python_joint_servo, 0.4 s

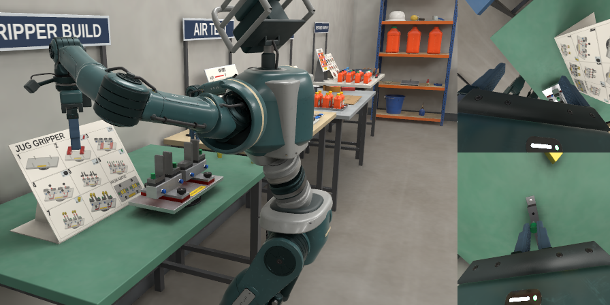R joints 95 55 -112 59 -77 76 91, 537 -479 100, 0 2 -100, -100 -1 0, 14. L joints 143 73 -123 106 -71 103 -103, 381 383 316, 0 0 -100, 71 -71 0, 110. Torso joints 391. Base. Camera -408 1186 578, 41 -87 -27, -91 -43 0
right.servo_j([1.652, 0.961, -1.946, 1.024, -1.345, 1.329, 1.582])
right.gripper.move(0.014)
left.servo_j([2.496, 1.266, -2.142, 1.856, -1.235, 1.806, -1.803])
left.gripper.move(0.110)
torso.move(0.391)
base.move(0.000, 0.000, 0.000)

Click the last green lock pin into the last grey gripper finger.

right.servo_j([1.871, 1.038, -1.988, 1.369, -1.367, 1.445, 1.586])
right.gripper.move(0.000)
left.servo_j([2.498, 1.264, -2.140, 1.853, -1.232, 1.810, -1.803])
torso.move(0.389)
